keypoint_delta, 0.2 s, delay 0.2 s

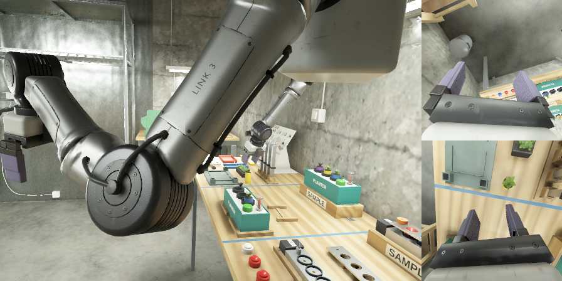R 205 319 1257, -21 91 35, 87 1 50, 52. L -324 151 496, -5 99 9, 32 -7 95, 94. Base. Camera 1345, 1 18 98, 100 -4 0

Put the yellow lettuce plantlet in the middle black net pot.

R507523562506499514511497504 L500500500 B500500500
